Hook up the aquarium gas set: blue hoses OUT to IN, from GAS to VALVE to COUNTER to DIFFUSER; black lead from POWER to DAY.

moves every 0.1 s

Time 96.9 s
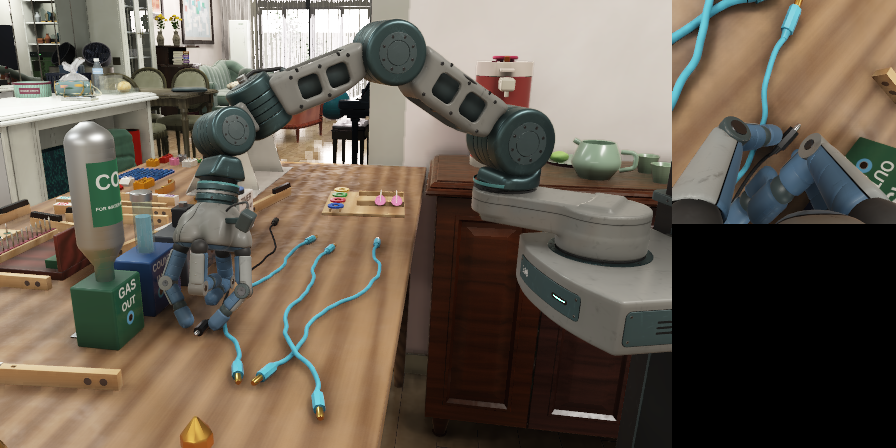C518 R455591436491593463401498517022t500484657i476500598m500525658r479500624e520503486

Rt500502501m500499500
Rt500498501m500494501
Rt500503501
Rt500504501m500494500
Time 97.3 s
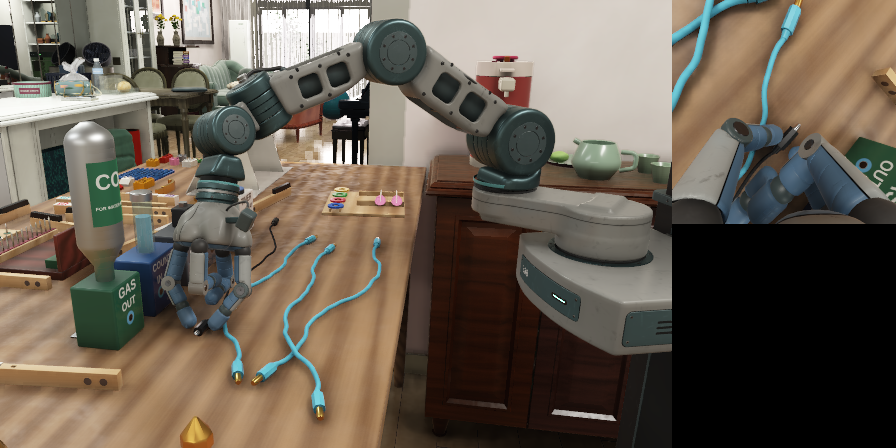C518 R455591436491593463401498517015t500486658i476500598m500520659r479500624e520503486

Rt500506500m500494500
Rt500505499m500494500
Rt500502498m500493499
Rt500499498m500492499
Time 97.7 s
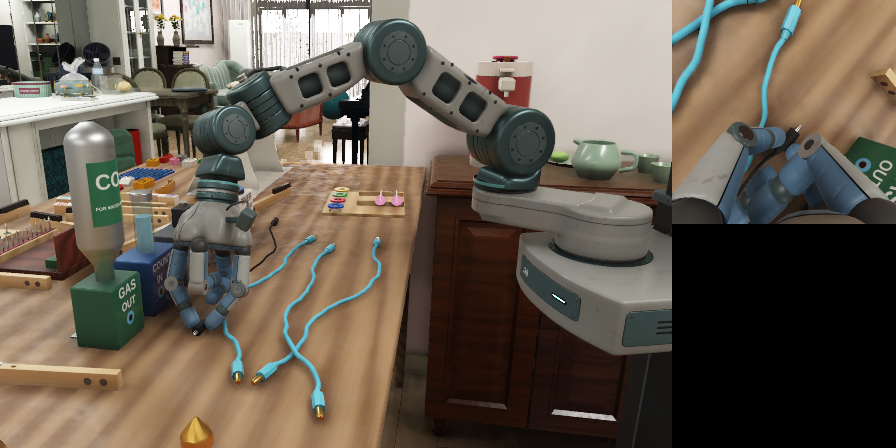C518 R455591436491593463401497517008t500489658i476500598m500516659r479500624e520503486

Rt500496498m500491498
Rt500495498m500489496
Rt500496498m500488494
Rt500499499m500493496
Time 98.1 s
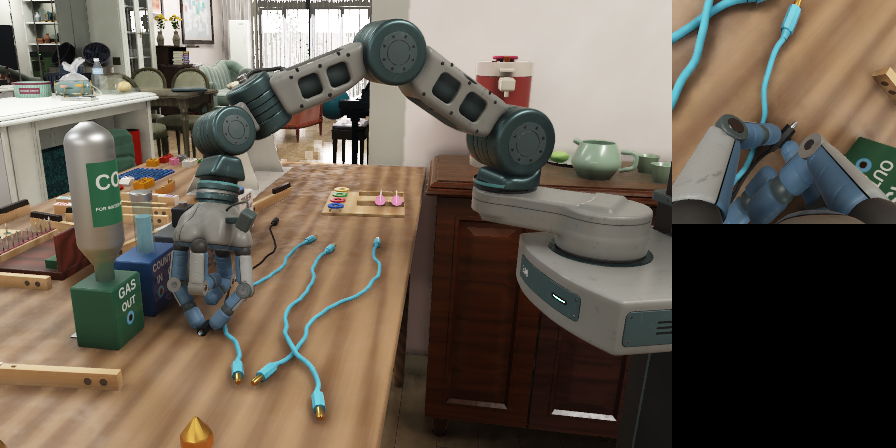C518 R455591436491593463401498517008t500481656i476500598m500508657r479500624e520503486

Rt500504501m500498498
Rt500508501m500503499
Rt500508501m500506500
Rt500509501m500507501r505500502
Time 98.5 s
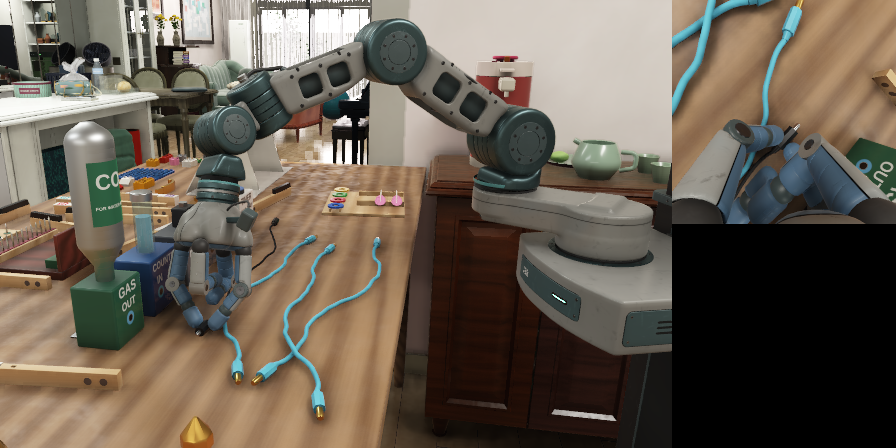C518 R456591436492593463401498517008t500487658i476500598m500514657r479500625e521503486

Rt500509499
Rt500506498m500500501r505500502
Rt500501497m500494500r505500502
Rt500491499m500494500r505500502
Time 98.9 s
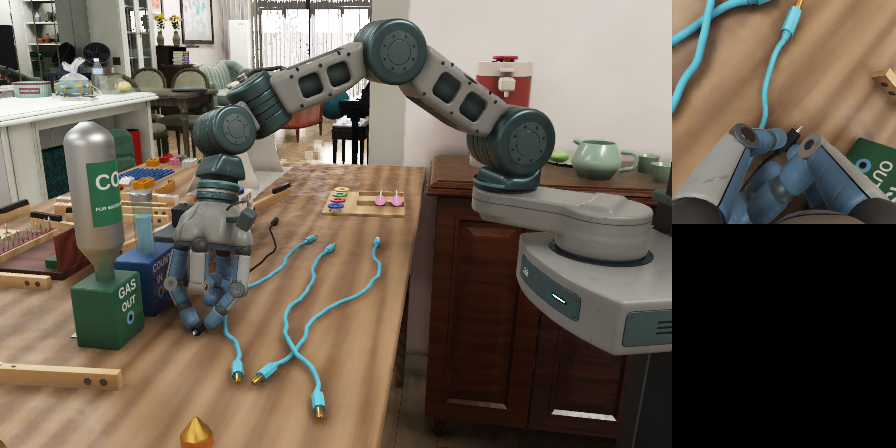C518 R455591436491593463401498517008t500490657i476500598m500517659r486500627e521503486

Rm500494500r505500501
hold
Rt500502500m500494496r505500501
Rm500497497r505500501
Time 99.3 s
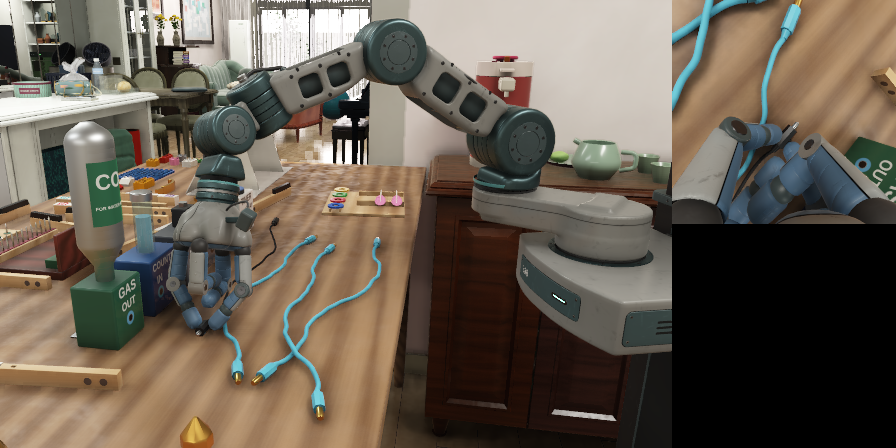C518 R455591436491593463401497517009t500484658i476500598m500512658r491500629e521503486

Rr505500501
Rt500504500m500497497r505500501
Rt500505499r506500501
Rt500506499m500495497r506500500
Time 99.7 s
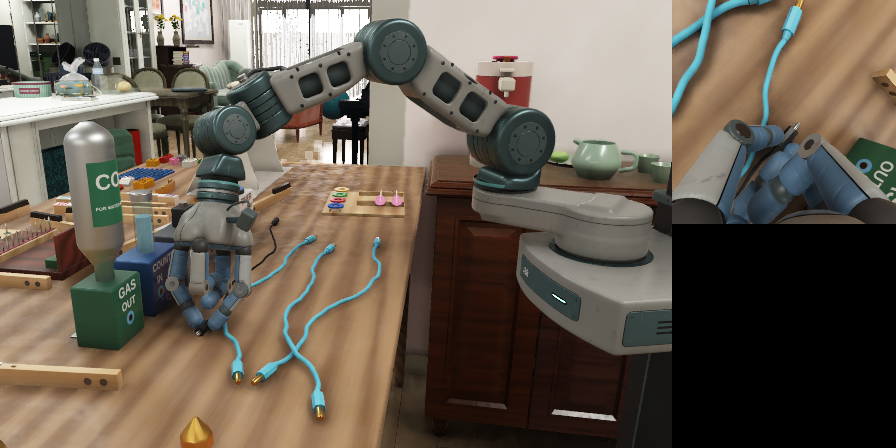C518 R456591436492593463401498517007t500487658i476500598m500513657r497500630e521503486

Rm500494498r506500500
R499502500499500500500t500505498m500493499r506500500
R499503500497500500500t500503497m500494500r506500500
R499504501495500500500t500502496r506500500
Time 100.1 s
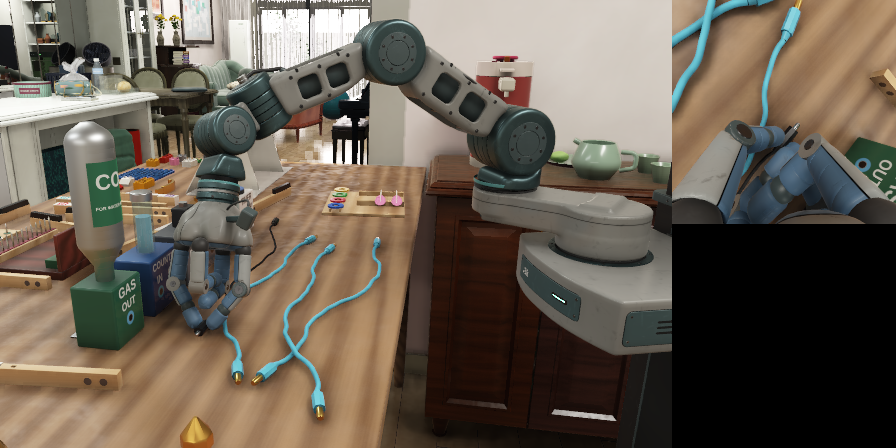C518 R455591436491591461401498517006t500487657i476500598m500513659r504500630e520503487

R501505501492500500500t500501496m500493498r506500500
R501505501490500500500t500501497m500492496r506500499
R501505501490500500500t500501499r506500499
R501505501490500500500t500501501m500495497r506500499
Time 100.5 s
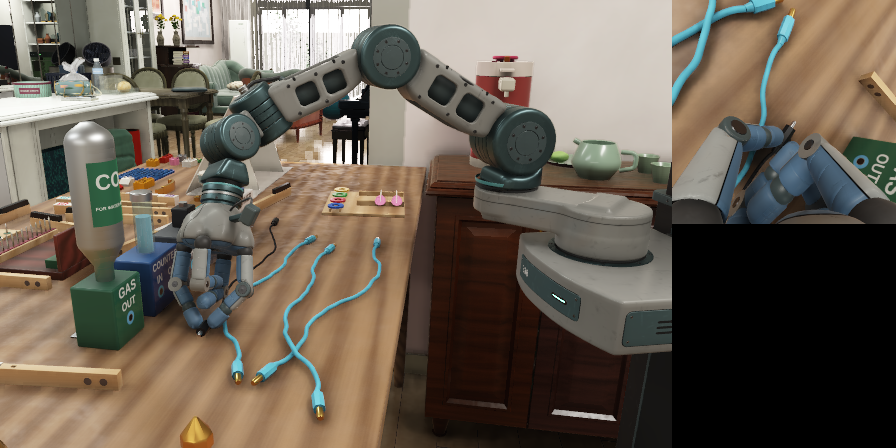C518 R455591437490585449401499517006t500486655i476500598m500511658r511500630e519505491

R502505501490500501500t500502503m500498497
R501505501490500501500t500506501m500500498r503500501
R501505501490500501500t500507501r502500502
R499505501493500501500m500497498r501500502
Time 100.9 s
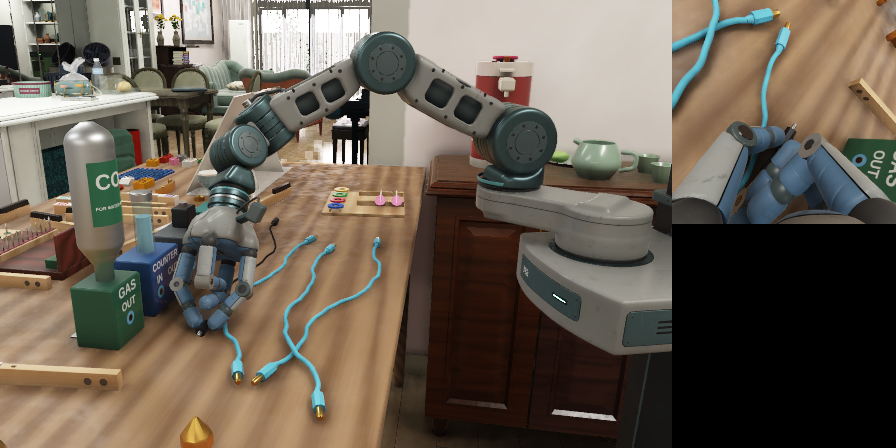C518 R456591437489577437401500517008t500488659i476500598m500515658r512500633e519507497

R498505500496500501500t500503500m500493498r501500503
R498505500498500500500t500500498m500491497
Rt500494498m500492498
Rt500492499m500491498
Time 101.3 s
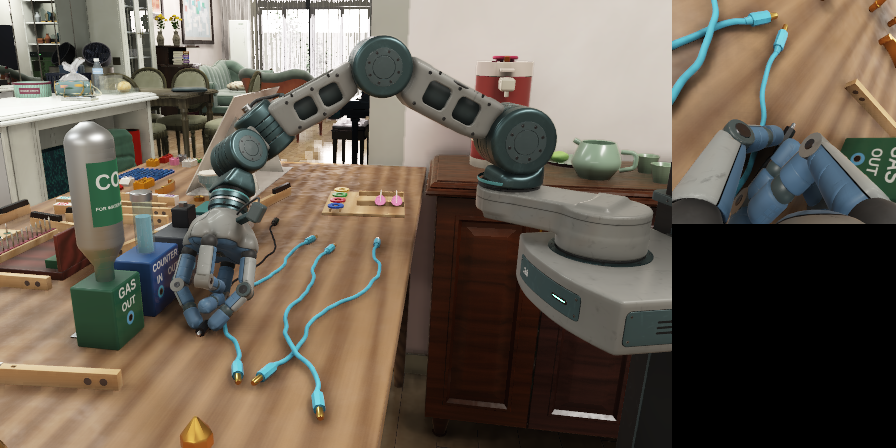C518 R455591437489575435401500516009t500485658i477500598m500512658r511500637e518509498

Rt500492498m500491497r502500498
Rt500497498
Rt500503499m500496497
Rt500510501m500500499
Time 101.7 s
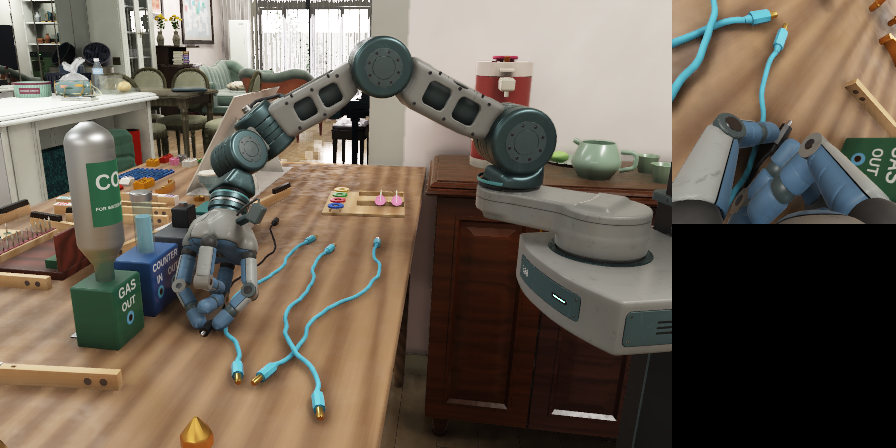C518 R456592437489575435401500516009t500481657i477500598m500508657r511500637e518509498

R500502500t500508501m500504500
R499502500t500509501m500505500
R498501500t500509500m500504500
R498498500t500509498m500501499
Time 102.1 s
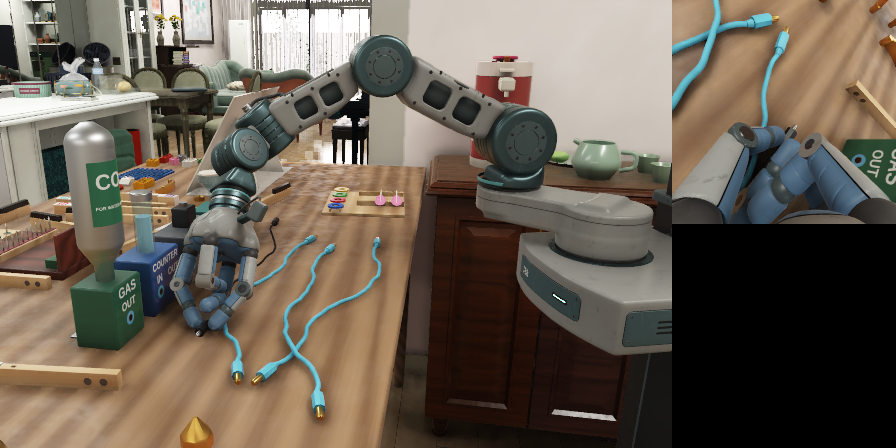C518 R456591437490575435401500516009t500489659i477500598m500517658r511500637e518509498

R498493500t500506497m500496499
R498487500t500500497m500493499
R500485500t500491499m500494500
R500488500t500494500m500496500e504497502
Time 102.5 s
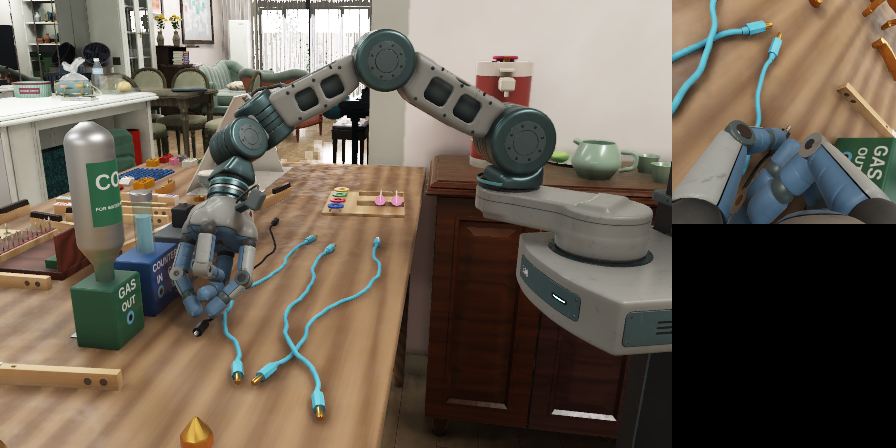C518 R456586437489576435401500516005t500487656i477500598m500511658r511500637e519506498

R500493500t500497501m500499500
R500497500
Rm500501500
hold
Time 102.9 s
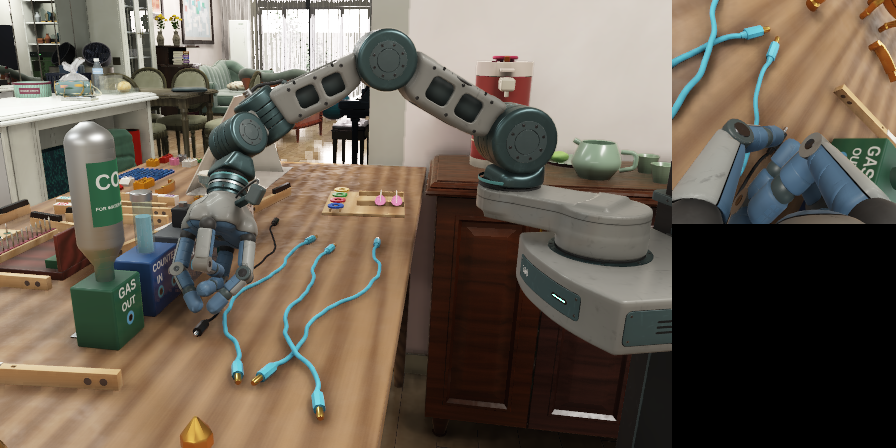C518 R456585437489575435401500516006t500486657i477500598m500511658r511500637e520506499

hold
R500500501501501500500
R500500500502501500500
R500499500506500499500
R500499500510500498500
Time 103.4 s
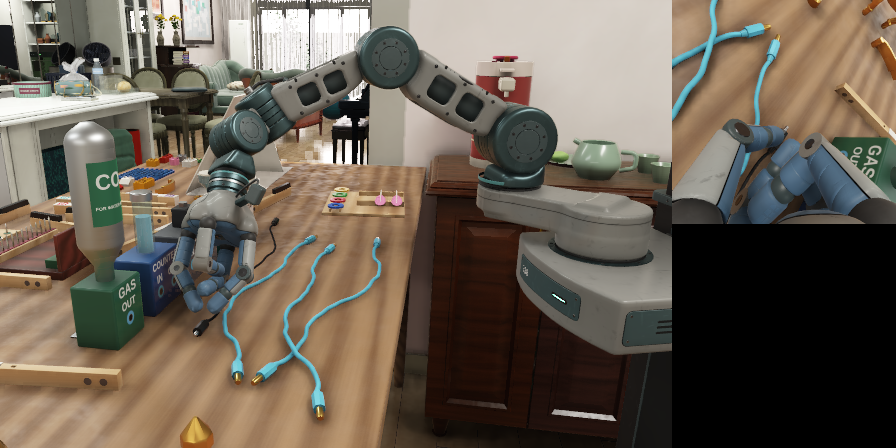C518 R456585437489578438401500517006t500486657i477500598m500511658r511500637e520505497

R499498500513500498500
R500498500516500498500
R500498500518501498500
R500497499519501497500
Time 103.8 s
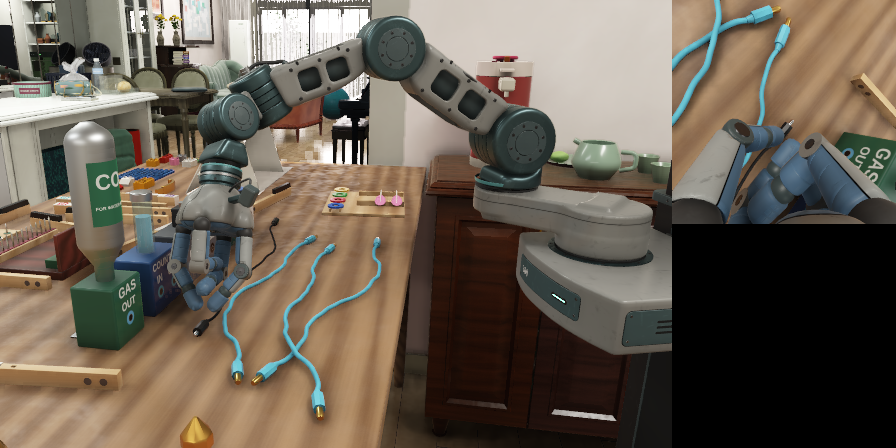C518 R455585438491590456402499517006t500486657i477500598m500511658r511500637e522501490

R500497499519501497500
R500498499519501497500
R501498499519501497500
R500498499518501498500
